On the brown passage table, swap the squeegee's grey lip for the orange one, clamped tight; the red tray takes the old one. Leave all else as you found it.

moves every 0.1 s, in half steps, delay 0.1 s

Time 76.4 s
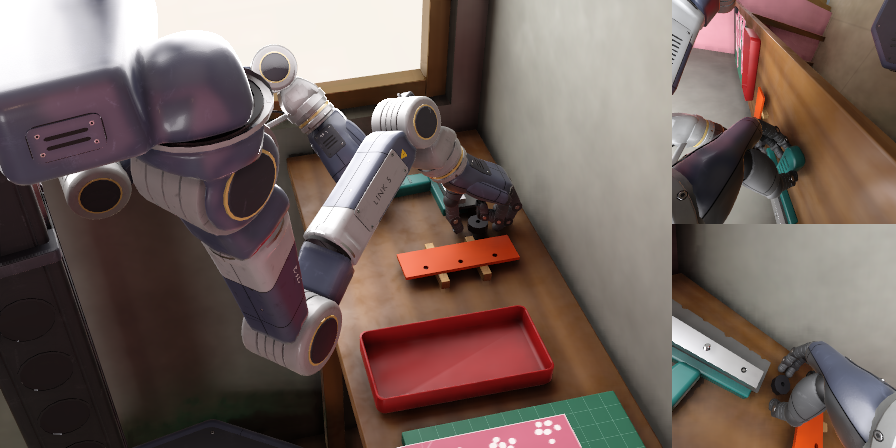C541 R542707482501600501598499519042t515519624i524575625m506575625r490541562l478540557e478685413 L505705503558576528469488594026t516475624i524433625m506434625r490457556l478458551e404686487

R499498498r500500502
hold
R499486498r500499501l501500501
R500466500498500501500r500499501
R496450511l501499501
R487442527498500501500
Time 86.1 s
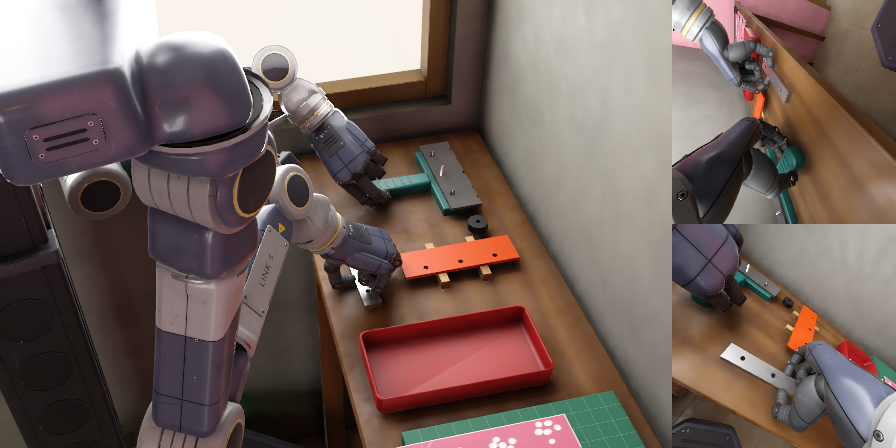C541 R499712457497600507598501521010t517530607i518564608m506545563r490542556l478542551e454684375 L505705503558576528469488594026t516475624i524433625m507434625r490457556l478458551e404686487

hold
Rt503515493r500501500
hold
hold
R498502501t501508497i501493497
Rt499500500i500499500r500499500
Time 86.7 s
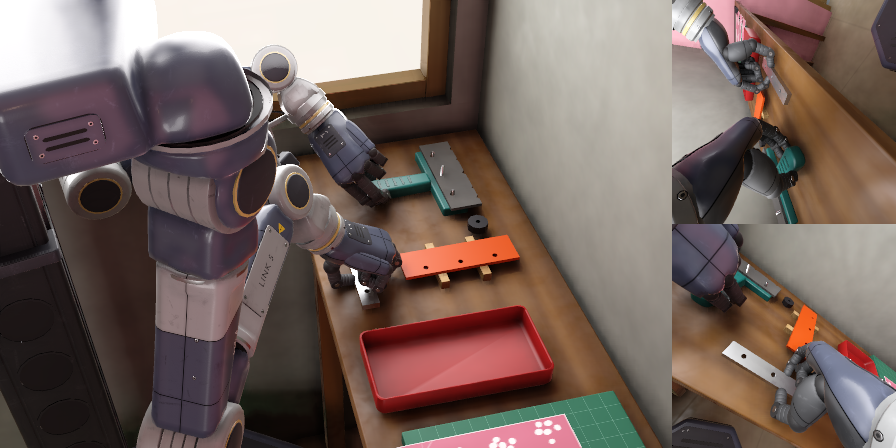C541 R499712456497600507598501521010t518529607i518564608m506545563r490543556l478542551e454684375 L505705503558576528469488594026t516475624i524433625m507434625r490457556l478458551e404686487

Rt499498500i500501500
Rt499497500i500503500
R499500498t499496500i500504500
Rt499493501i499507500m500499503r500499502l500499501
Rt499494500i498507500m500500506l501498505
Ri498506500m500500506r500499506l501499504
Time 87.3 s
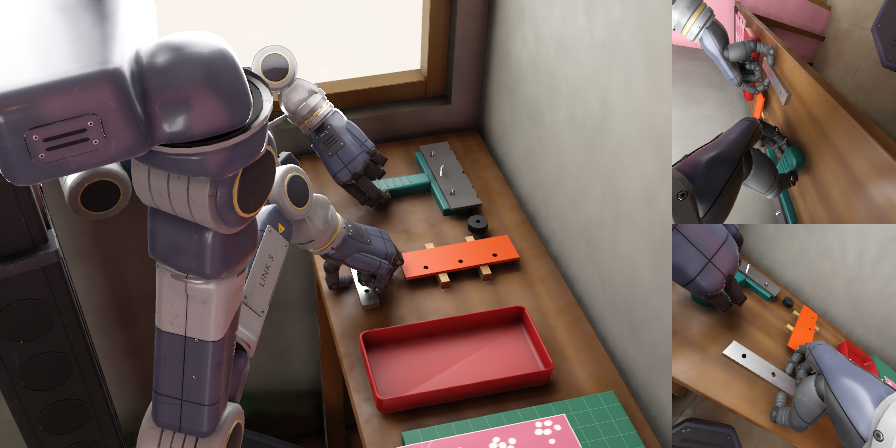C541 R499712457497600507598502521017t517525607i518568607m506544564r490542556l478541551e454684375 L505705503558576528469488594026t516475624i524433625m507434625r490457556l478458551e404686487

Rm500500506r500499504
Rt500501500m500499505l500499504
Rm500499504r500500502l500499504
Ri499501501r500500502
Ri499500501r500500502
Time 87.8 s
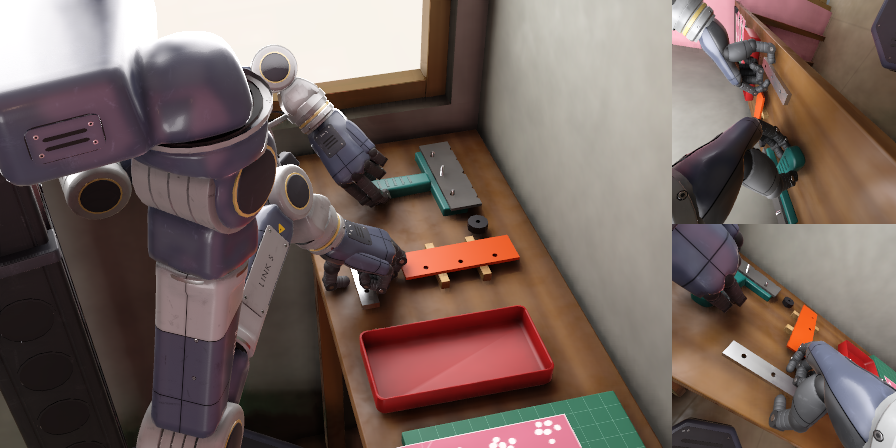C541 R499712457497600507598501521022t516521607i517573607m506543572r490540562l478539557e454684375 L505705503558576528469488594026t516475624i524433625m507434625r490457556l478458551e404686487

Rr500500502l501500501
R498490501r500500502
R498474501497500499500i499500501r500500502
R498454501494500496500i500499500
R498432501491500496500
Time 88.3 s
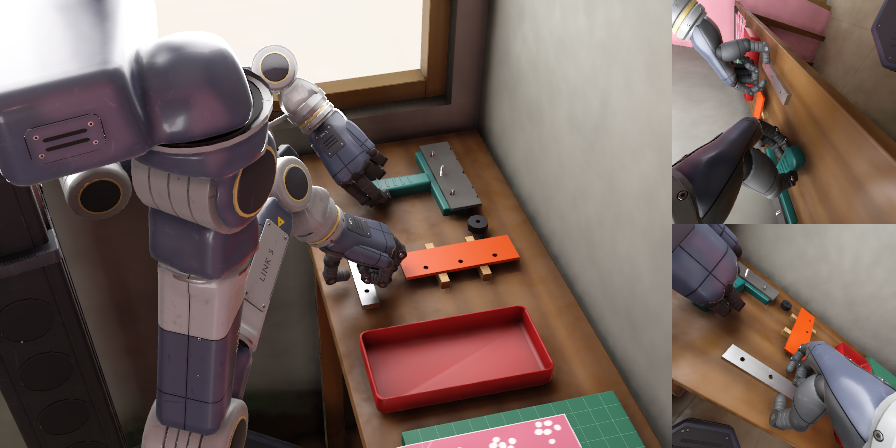C541 R499708457498600505598501521021t516522607i516573608m506543574r490540566l479539559e455685376 L505705503558576528469488594026t516475624i524433625m507434625r490457556l478458551e404686487

R505430511492500497500i500498499
R517444529495500498500
R523462540
R520480535
R514490522
